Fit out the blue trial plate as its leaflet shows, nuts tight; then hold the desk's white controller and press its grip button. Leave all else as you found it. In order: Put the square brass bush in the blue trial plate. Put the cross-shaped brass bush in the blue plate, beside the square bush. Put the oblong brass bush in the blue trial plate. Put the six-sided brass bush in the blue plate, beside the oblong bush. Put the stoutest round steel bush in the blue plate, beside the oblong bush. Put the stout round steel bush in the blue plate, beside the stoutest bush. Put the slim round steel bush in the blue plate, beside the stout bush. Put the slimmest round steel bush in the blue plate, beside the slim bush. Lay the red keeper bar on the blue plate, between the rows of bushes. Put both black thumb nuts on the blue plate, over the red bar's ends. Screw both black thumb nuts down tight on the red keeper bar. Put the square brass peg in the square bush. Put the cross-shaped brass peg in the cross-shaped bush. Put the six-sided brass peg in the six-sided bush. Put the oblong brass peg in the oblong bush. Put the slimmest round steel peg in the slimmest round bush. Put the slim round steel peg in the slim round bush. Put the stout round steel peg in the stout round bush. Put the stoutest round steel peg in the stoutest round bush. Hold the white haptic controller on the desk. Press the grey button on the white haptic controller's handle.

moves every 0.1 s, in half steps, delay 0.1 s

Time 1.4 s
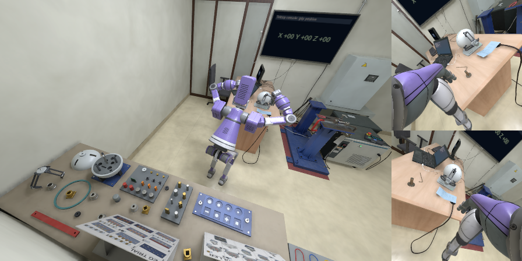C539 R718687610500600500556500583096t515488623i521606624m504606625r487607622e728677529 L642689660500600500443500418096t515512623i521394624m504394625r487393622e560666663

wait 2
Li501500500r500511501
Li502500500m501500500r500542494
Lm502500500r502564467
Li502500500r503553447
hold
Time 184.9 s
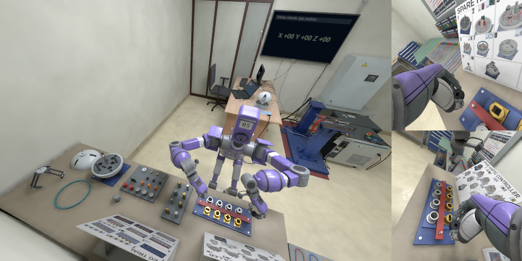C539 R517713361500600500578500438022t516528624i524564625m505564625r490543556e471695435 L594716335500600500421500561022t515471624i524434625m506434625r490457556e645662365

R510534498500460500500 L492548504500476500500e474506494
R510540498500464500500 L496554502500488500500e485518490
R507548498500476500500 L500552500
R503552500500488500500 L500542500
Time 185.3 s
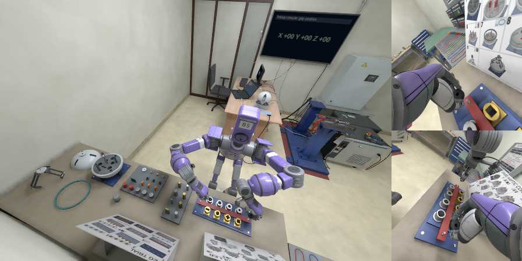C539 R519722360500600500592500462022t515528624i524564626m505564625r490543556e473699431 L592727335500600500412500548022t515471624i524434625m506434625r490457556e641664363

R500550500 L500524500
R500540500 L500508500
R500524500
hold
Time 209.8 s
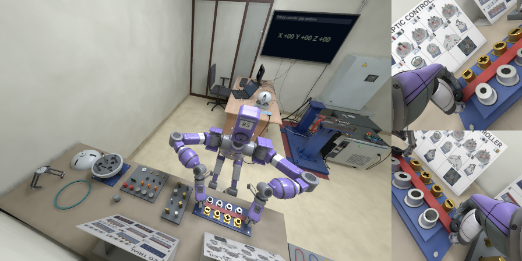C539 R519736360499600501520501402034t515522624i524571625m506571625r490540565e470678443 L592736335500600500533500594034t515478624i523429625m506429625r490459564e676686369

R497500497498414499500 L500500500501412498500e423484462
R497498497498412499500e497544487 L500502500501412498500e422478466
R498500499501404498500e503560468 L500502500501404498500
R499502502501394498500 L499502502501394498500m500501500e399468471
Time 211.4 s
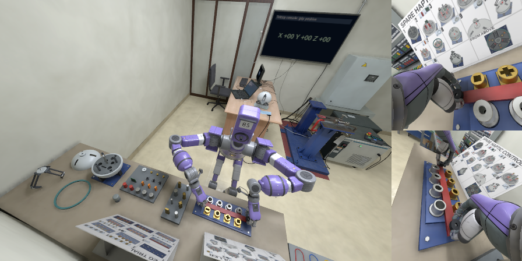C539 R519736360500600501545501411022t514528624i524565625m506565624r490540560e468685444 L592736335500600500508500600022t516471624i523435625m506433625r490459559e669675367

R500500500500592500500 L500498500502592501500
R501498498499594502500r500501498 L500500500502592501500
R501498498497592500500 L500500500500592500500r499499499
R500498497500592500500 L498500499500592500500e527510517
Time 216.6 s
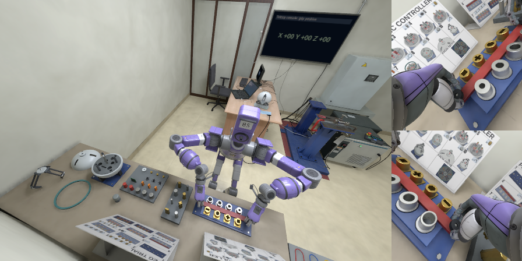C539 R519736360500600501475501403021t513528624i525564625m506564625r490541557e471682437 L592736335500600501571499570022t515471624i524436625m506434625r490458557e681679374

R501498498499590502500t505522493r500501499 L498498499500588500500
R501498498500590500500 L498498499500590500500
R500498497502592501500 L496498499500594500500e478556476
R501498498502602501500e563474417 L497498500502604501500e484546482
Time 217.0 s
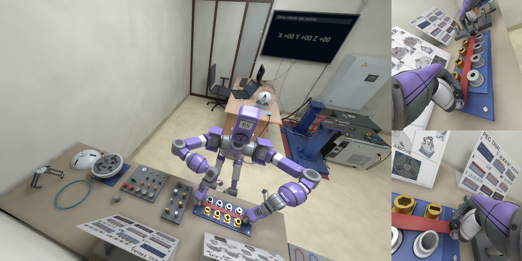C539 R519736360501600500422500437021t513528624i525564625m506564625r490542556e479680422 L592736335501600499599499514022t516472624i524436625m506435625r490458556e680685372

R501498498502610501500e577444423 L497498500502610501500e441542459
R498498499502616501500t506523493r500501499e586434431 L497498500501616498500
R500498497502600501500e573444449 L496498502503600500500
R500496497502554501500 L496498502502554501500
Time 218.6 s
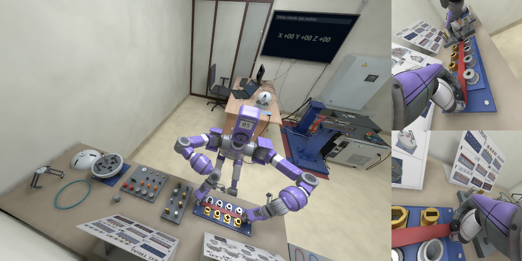C539 R519736359500600500435500424034t514522625i524571625m506571625r490542559e480671425 L592736335501600500595499533034t516478625i524429626m507430625r490459560e681687373

R502500501500406500500t501500500i499501500r500499506 L500500503500408500500m500499500r500501506
R500500503500406500500r500499505e457524576 L499500502500406500500r500501505
R499500502500406500500r500499504 L498500499499406502500r500500503
R497502500501408498500 L498500499499408502500
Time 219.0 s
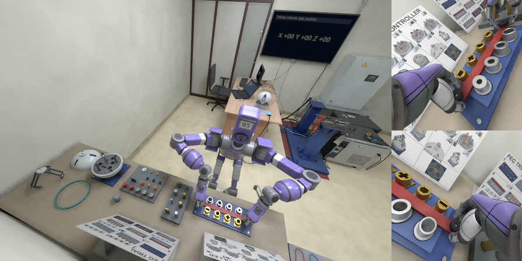C539 R519736360499600500487500401034t514522625i524571625m506571625r490541565e472676439 L592736335500600501562499579034t516478625i524429626m507429625r490460565e681685373

R498502499501412498500e484512538 L498498499498410499500
R498500499500414497500 L500500500500414497500
R498498499500416497500 L500500500501416498500
R498498499500414497500e495540491 L500502500501414498500e423486465
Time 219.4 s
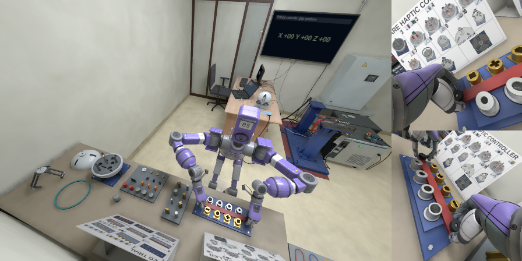C539 R519736360499600500547501412034t514522625i523571625m506571625r490541566e469679444 L592736335499600500505500600034t516478625i524429626m507429625r490460566e670683366

R500500497500410497500e500560474 L500502500501408498500
R498502499500400497500e510564451 L500502500501400498500e403476469
R500502500500392500500t501507500i500495500m500495500 L499502502503392497500t499493500i500507500m500505500e396452481
R500500500500388500500i500490500m500489500 L500502500503388497500m500511500e396432494
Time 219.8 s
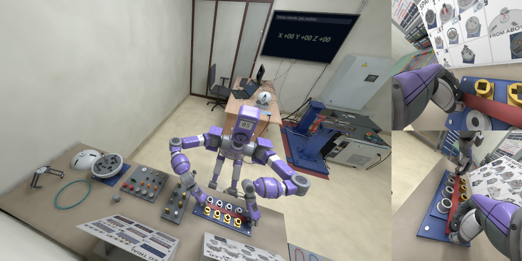C539 R519737360500600500592500461033t514523625i523571625m506570625r490541566e471689435 L592737335499600500441499581033t516477625i524430626m507430625r490460566e652677361

R503498500500404500500i500490500m500495500 L502498501500402497500t499493500i500507500m500505500e411434504
R503500500501444498500t500501500i500499500m500497500 L500498503500444497500t500494499i499502499m500499499
R500502500502502501500t500510497i499498498m500498498 L500498503501502498500t501494498i499504499m499504498
R499502502500562503500t500518495i499495498m500494497r500500497 L500500503501562498500t502487496i498508498m499509497r500500498
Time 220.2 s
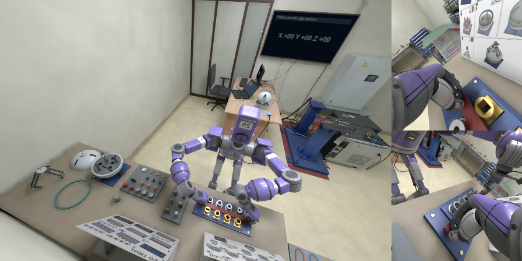C539 R519736359500600500600500500025t516526625i524566626m506565626r490541566e475690426 L592736335500600500414500552024t515471625i524433626m507431626r490460566e641669361

R499500502500600503500t501521493i499491497m500492496 L502498501500598500500t502484495i498511497m499512497r500500497
R500500500498612499500t502520494m500491497r500500497e465482583 L499498502500610500500m500510497
R500498500498610499500t503521493i498490497m500490496r500500497 L499498502500610500500t500481494i499512496m500510496r500500497
R500498500498600499500 L499498502500602500500t500479493i499513496m500511496r500500497
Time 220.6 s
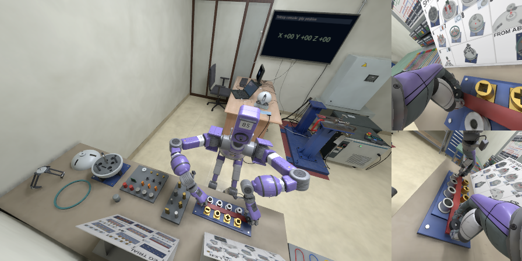C539 R519737360499600500569501428022t514528624i524566625m507565625r490541561e469687441 L592737335500600500478500598022t516471624i524435626m506434626r490460562e657669364

R501498498498594499500m499490496r500500497 L499498502502596501500
R502500501498594499500t504521493r500501497 L499498502502594501500r500499497e588536532
R501500498500594500500 L500498500500594500500t501479493i498511497
R501498498500596500500r500501497 L500498500499594502500
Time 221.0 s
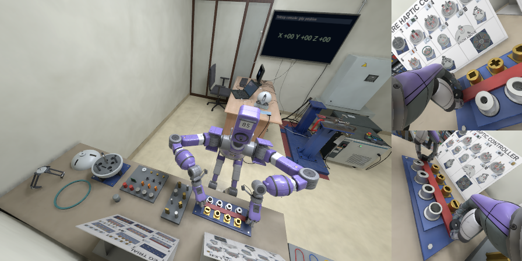C539 R519737360500600500519500402022t514528624i523565625m506565625r490542558e469684444 L592737335501600500535499594021t514471624i525436625m506434626r490459559e675675370

R500498497500592500500 L500498500502590501500t502478493r500499497
R500498497500590500500 L500498500502590501500
R500498497500590500500r500501499e532484430 L498498499500588500500e514512509
R500498497499590502500 L498498499499588502500
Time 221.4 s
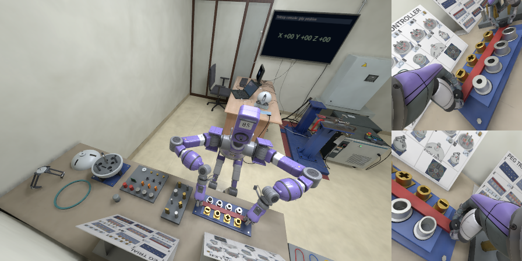C539 R519737360501600500458500409022t514528624i523565625m506565625r490542556e473682433 L592737335501600501583499555021t514471625i525437625m506434626r490458556e682680374

R498498499500590503500 L498498499499588502500
R500498497502596501500e555488418 L498498499500594500500e476560475
R500500497503606500500e568468418 L498498499500606500500
R500500497503614500500e581442421 L498498499502614501500
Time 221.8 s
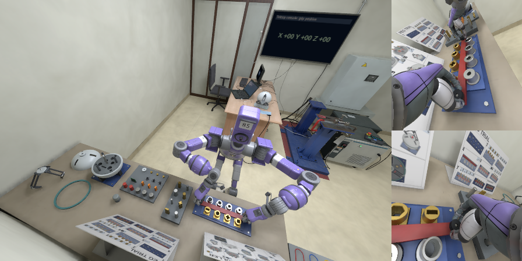C539 R519737360501600500410501456022t514528624i523565625m506565625r490543556e483679418 L592737335501600500600499492021t516472625i525437625m506435626r490458556e678688370

R500498500503616503500e585428435 L497498500500618500500
R500498500503592503500e571440455 L494498501500592500500
R498498499502548501500 L496498502501548498500
Lt498477492m500508496r500499499
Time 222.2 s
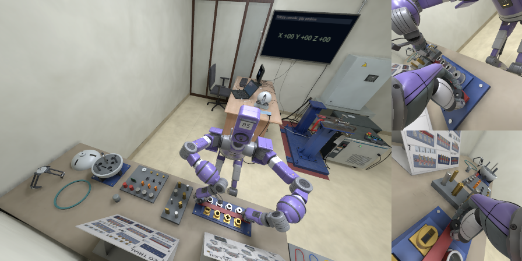C539 R519737360500600500401500514022t513528624i523565625m506565625r490543556e495668408 L592737335499600500578501437021t517472625i525437626m506436625r490458556e665691363

hold
Rt506521494m500491497 Lt498478493i497509497m500508497
Rt503510498i500496499m500496499 Lt499489498i499504499m500504499
R498498499502498501500t500499500i500501500m500499500 L496498502500498500500t501500500i501500500m500501500r500501501
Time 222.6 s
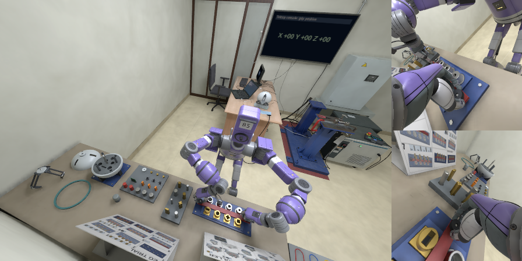C539 R519737360500600500401500515022t514528624i523565625m506565625r490543556e495668408 L593737335500600500578500437022t517472625i524436626m506436626r490457555e665691363

R498498499500470500500m500501500 L496498502500470500500t501501500i501499500m500499500
R498500499501428498500t500499500i500502500m500502500 L497500500500428497500t500501500i500498500m500498500
R499500502501398498500t500499500i500502500m500503500e448490556 L502500501500398497500t499500499i500497500m500497500
R500500503502390501500t500498499i500504500m500503499 L500500503500392500500t500501499i500496500m500496500
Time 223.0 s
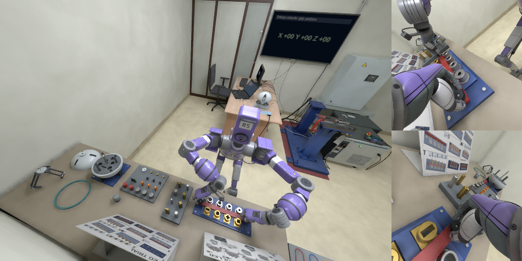C539 R519737359501600500404500474028t514525625i523567625m506567625r490543556e489667414 L592736335501600499596499474027t517476625i525434626m506434626r490458556e674690368

R500500503502394501500t500497499i500502500m500503500e432524573 L500500503502394501500t500504499i499494500m500494500r500501504e555476540
R499500502500402500500 L500502503502402501500t499503500r500501505
R497500500500406500500i500501500m500502500r500498504 L499502502500406500500m500497500r500501505
R499500502500408500500r500497506 L500502503500408500500t499499500r500501506
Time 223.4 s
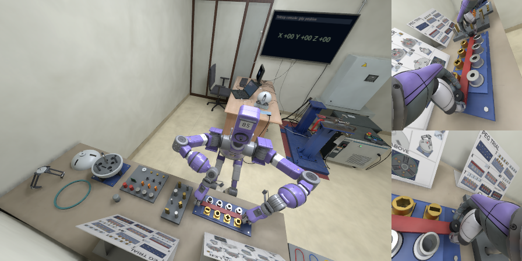C539 R519736359500600500445500417033t514522624i523569625m506570625r490542556e477672429 L592736335501600500590499543036t516479625i524429626m506428626r490459561e682685374

R499502502500406500500t501500500i500502500r500497507e460524573 L500500500500408500500
R497502500501408498500m501501500r500499506 L500500500499408502500
R497500500501410498500t501500501r500500504 L498498499497408500500r500500502
R498500499501410498500e486516533 L498500499500410500500
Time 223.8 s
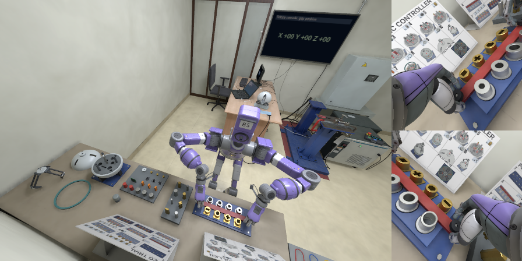C539 R519737360499600501506501400035t514522624i523571625m506571625r490540565e470677442 L592736335500600500546500589035t516478625i524429626m506428626r490460565e678683371

R498500499498412499500 L498500499501412498500
R497500497498414499500r500500501e493534502 L500502500501412498500
R498500499500416497500 L500502500500412497500
R498500499501406498500e504568464 L500502500501406498500e412486466
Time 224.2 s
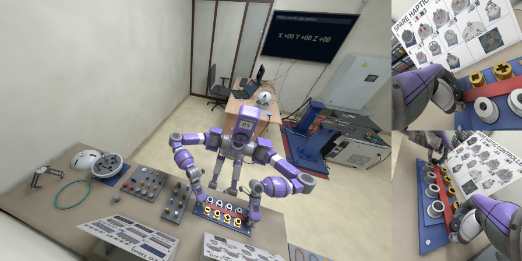C539 R519737360499600500562501422035t515522625i523571625m507571625r490540566e469682443 L592736335499600500486500599035t516478625i524429626m506428626r490460566e665681364

R500500497500396500500t500502500e505548473 L500502500501398498500t499499500i500502500m500502500e401466475
R500504500501386498500t500508500i500495501m500494501e526546425 L500500500503386497500t499493500i500506500m500507500e389438483
R501498498500386500500t500511500i500489501m500489501 L500498503503386497500t500489500m500511500e390430497
R503502500501414498500t500505500m500490500 L502498501500414497500t500495500i500506500m500506500e421446505
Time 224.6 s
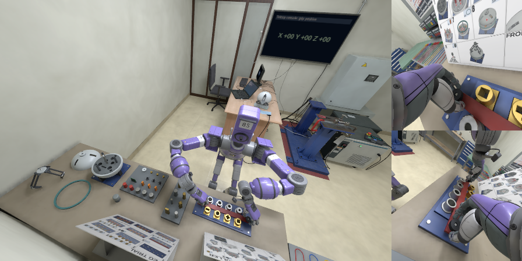C539 R519737360500600499599500486025t515527625i523567626m507567626r490540566e474691430 L592737335499600500422499563025t515473625i524433626m506432626r490460566e645671361

R501498498500460500500t500500499i500496499m500499499 L500498503500460497500t500495500i499502500m500500499
R500500500502518501500t500509497i500496498m499497498r500500499 L500500503501516498500t501494498i499505499m500505497r500500499
R497502500502568504500t500518495i499494497m499494497r500500497 L499500502503564500500t502485495i498508497m500509496r500500497
R499500502502596501500t501525492i498490496m499490496 L500498503500594500500t502480493i498512496m500512495
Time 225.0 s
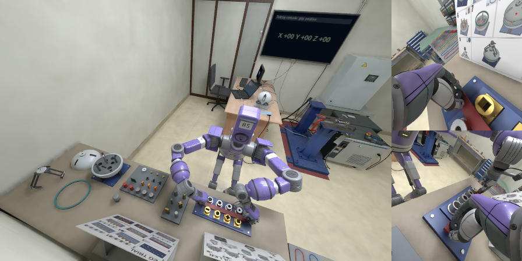C539 R519737360499600500597501474022t515528624i524565626m506565625r490540564e473692430 L592737335500600500430500571022t516471624i524434626m506433626r490460564e644668362

R500498500500604500500t502523493i498489497r500500497e469480575 L499498502500604500500t501485495i499509497m500509497r500500497
R500498500498602499500i498489497r500500497 L500498500500600500500t500483495i499510497m500510496r500500497
R500498500498598499500 L500498500500594500500t500481494i498511497m500511496e591528521
R500498500498596499500t503522493r500500497 L500498500500592500500t500483495i498510498m500510497r500500497
